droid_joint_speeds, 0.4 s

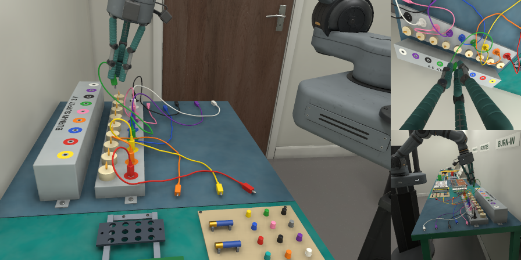R joints 11 -67 42 71 -17 62 -87, 503 398 185, 13 20 -97, -79 -56 -22, 14. Torso joints 767. Base. Camera -219 686 415, 72 -54 -44, -57 -82 6

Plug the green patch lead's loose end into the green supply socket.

[-0.12, 0.14, 0.42, -0.27, -0.24, -0.56, 0.30, 1.00, 0.000, 0.000, 0.000, 0.000]
